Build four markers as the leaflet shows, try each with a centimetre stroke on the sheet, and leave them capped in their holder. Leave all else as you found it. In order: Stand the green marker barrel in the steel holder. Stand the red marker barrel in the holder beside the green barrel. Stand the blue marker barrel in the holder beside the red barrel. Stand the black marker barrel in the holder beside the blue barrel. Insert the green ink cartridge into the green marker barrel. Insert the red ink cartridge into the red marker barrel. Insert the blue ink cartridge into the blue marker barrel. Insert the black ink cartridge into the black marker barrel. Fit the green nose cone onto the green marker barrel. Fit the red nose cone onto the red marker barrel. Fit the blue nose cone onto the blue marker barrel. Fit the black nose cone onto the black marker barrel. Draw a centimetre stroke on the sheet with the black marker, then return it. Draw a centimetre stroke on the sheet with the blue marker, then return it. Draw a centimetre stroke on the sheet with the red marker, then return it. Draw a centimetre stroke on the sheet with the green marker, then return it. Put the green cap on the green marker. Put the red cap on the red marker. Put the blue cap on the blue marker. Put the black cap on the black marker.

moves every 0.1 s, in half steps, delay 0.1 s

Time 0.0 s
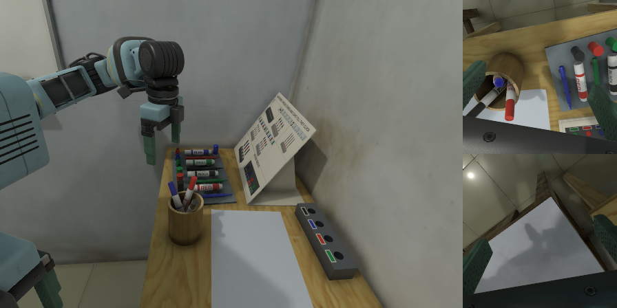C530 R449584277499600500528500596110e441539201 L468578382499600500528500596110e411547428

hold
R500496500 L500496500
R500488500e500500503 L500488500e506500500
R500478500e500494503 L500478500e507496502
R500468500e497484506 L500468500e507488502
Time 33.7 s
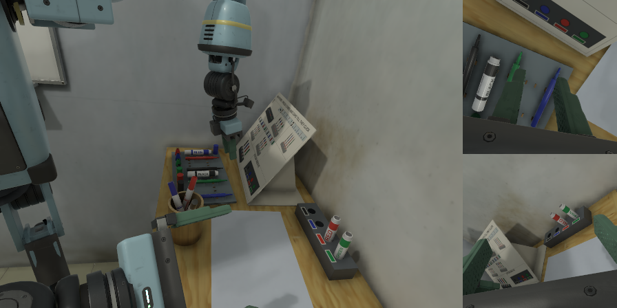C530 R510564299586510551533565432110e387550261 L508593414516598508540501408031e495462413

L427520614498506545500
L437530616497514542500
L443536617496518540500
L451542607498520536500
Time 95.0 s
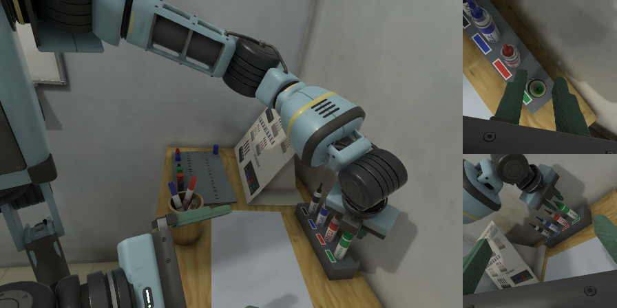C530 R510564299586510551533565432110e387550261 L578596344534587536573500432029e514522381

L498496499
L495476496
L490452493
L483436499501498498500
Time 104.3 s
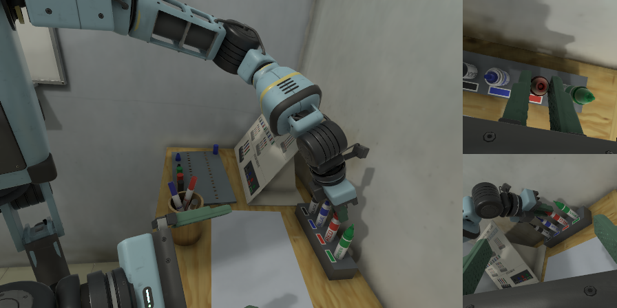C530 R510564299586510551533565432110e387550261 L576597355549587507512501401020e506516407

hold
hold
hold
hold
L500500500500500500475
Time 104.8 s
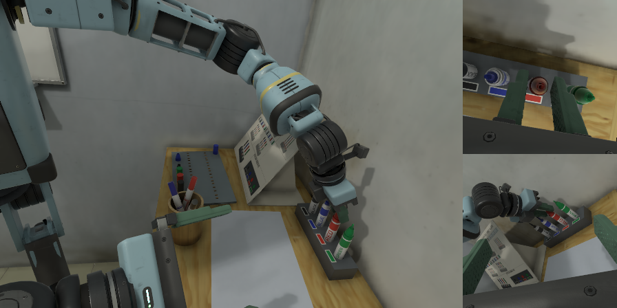C530 R510564299586510551533565432110e387550261 L576596355549587507512501401026e506516407

hold
hold
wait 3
L500506500
L500512500
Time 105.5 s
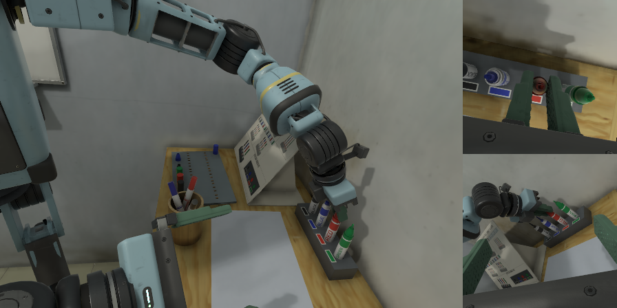C530 R510564299586510551533565432110e387550261 L576596355549587507512501401016e506516407

L500520500
L497526501
L497526501
hold
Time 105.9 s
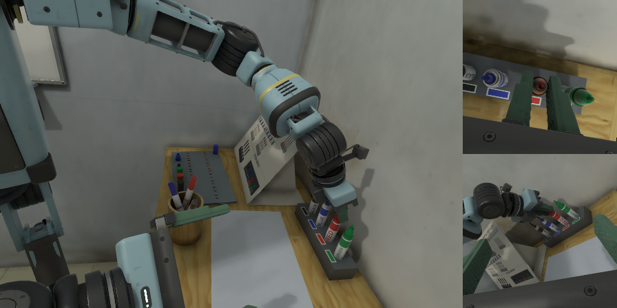C530 R510564299586509551533565432110e387550261 L577597355550586507512501401016e506517406

L497514503
L495504502
L497494501
L499488502
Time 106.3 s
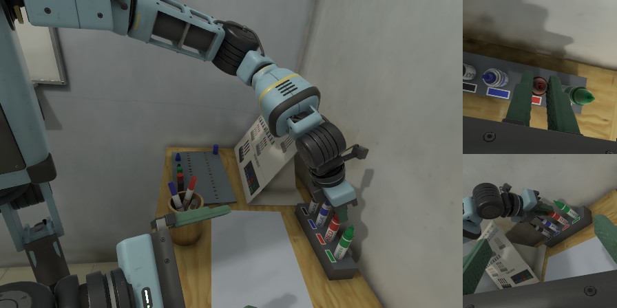C530 R510564299586510551533565432110e387550261 L576597355550586507512501401016e506517407

L500486500
hold
hold
hold
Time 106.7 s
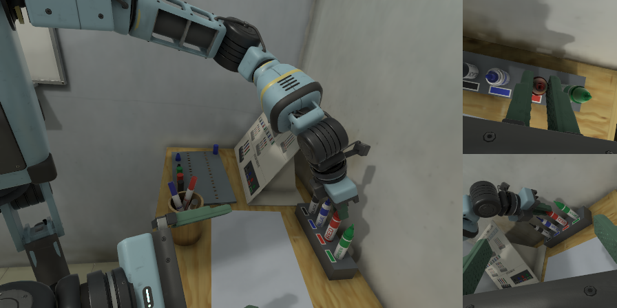C530 R510564299586510551533565432110e387550261 L576595355549587507512501401016e507515407

L500506500
L500510500
L500508500
L500506500500500500513
hold
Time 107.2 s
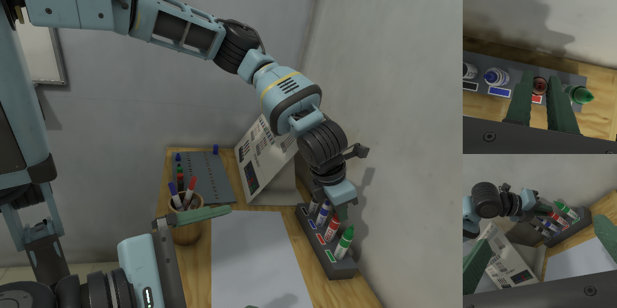C530 R510564299586510551533565432110e387550261 L576596355549587507512501401016e506516407

hold
hold
L500496500
L494474499
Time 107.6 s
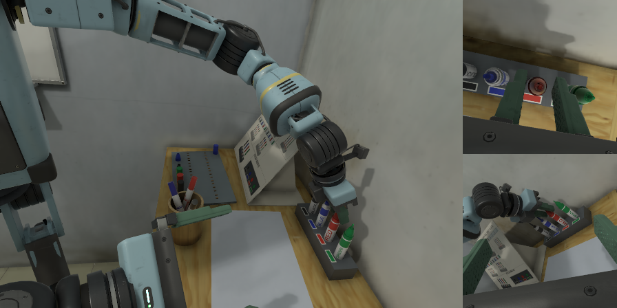C530 R510564299586510551533565432110e387550261 L576597355549587507512501401029e506516407

L487448501
L476432511500494500500
L463434525500486500500
L445458557499470502500
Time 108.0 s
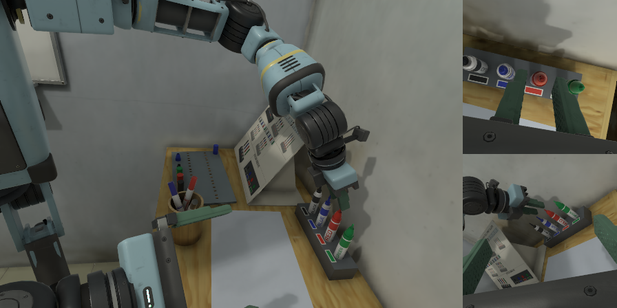C530 R510564299586510551533565432110e387550261 L572586357549587508516501401029e508504408

L429486589499454502500
L418502608499444502500
L416506614500442500500
L413506615502440501500
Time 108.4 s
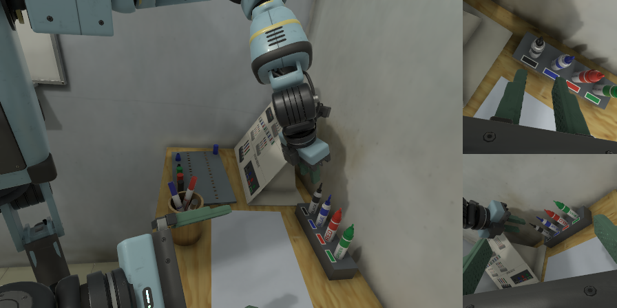C530 R510564299586510551533565432110e387550261 L555582379542587526552500415029e506475406

L411506614501438503500
L411508610499438502500
L406512607500438500500
L401514603502436501500
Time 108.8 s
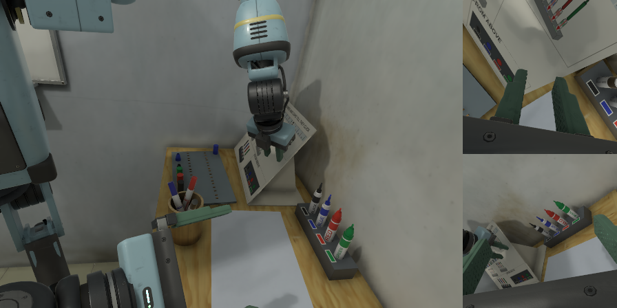C530 R510564299586510551533565432110e387550261 L535584403526587542585500447029e502466407

L399516598502436501500
L394520594499436502500e487496514
L392524588499436502500e488502519
L389526580500434500500
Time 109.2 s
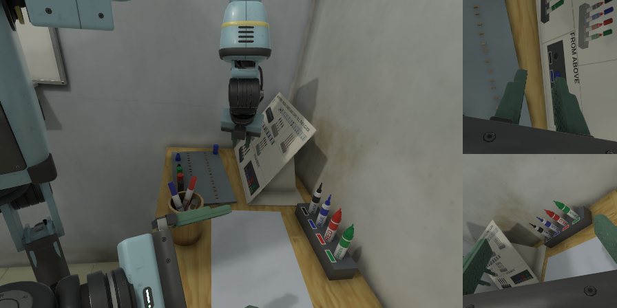C530 R510564299586510551533565432110e387550261 L513588423503587550600501492029e499465410

L385528574502432501500
L384532567501432503500
L383534563499430502500
L383536558500430500500
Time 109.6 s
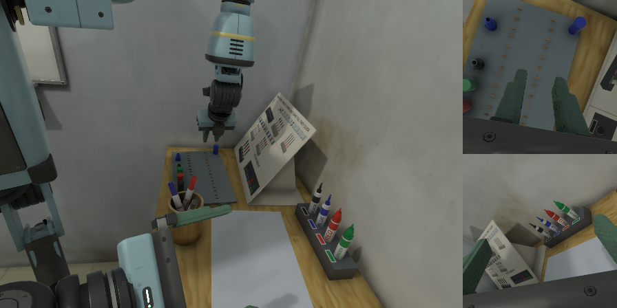C530 R510564299586510551533565432110e387550261 L491593436481586547593501536029e499468411

L384536557500434500500
L401544548500444500500
L422550538500456500500
L454552521500474500500
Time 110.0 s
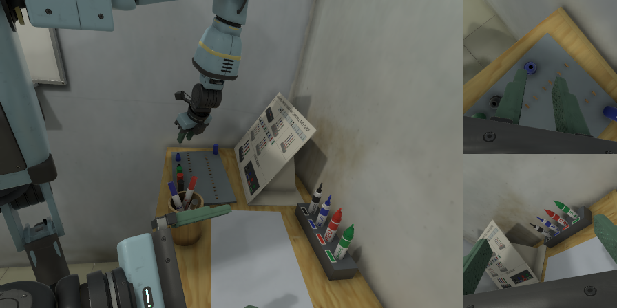C530 R510564299586510551533565432110e387550261 L468602447463586534568500574029e501478414

L481546509500490500500
L496528500
hold
hold
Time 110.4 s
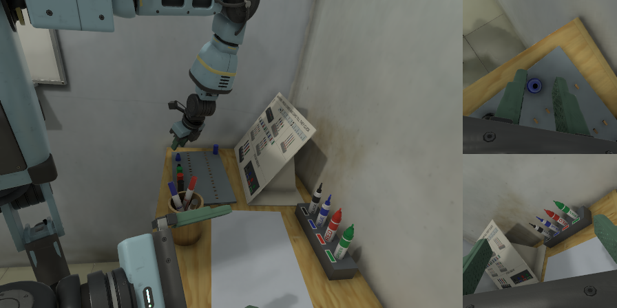C530 R510564299586510551533565432110e387550261 L464610449460587531561500579029e503489415

L500500500
L500504500
L500520500
L498536499499498502500
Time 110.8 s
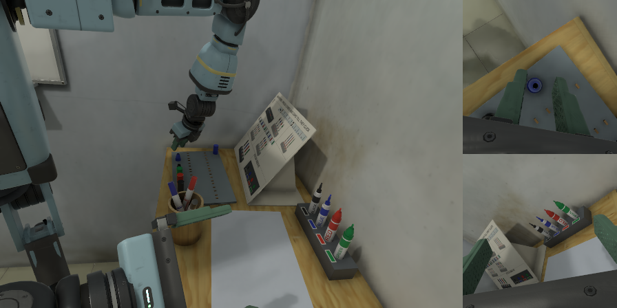C530 R510564299586510551533565432110e387550261 L464611449460586531562500579029e503491415

L498542499
L500538500
L502530501
L502520501
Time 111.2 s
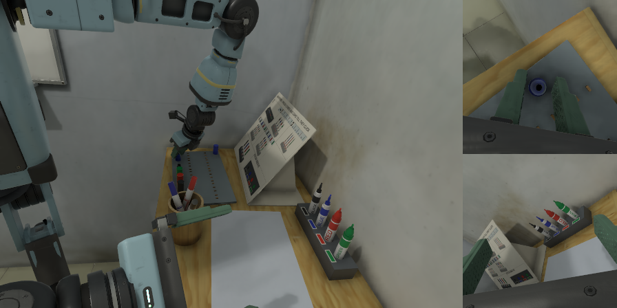C530 R510564299586510551533565432110e387550261 L463619449459586530561501579029e503497416

L500512500
L500508500500502500471
hold
hold
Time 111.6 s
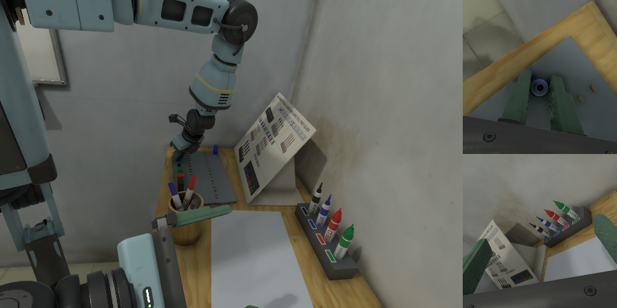C530 R510564299586510551533565432110e387550261 L463621449459586530561501579020e503501415

hold
L500496500
L500474500
L502448501
L503428497500502500500
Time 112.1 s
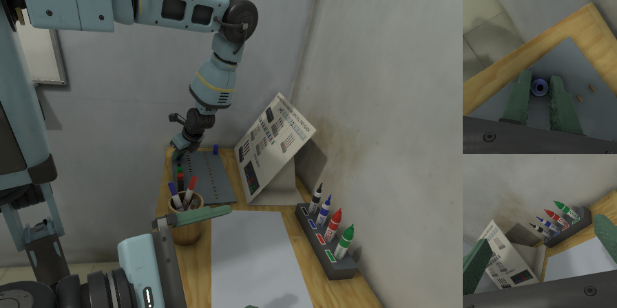C530 R510564299586510551533565432110e387550261 L464618449460586530561501579020e503495415

L511420490500508500500e488414502
L535430474500524500500e489416495
L559444458500540500500e488428493
L579460447502556501500e491446490
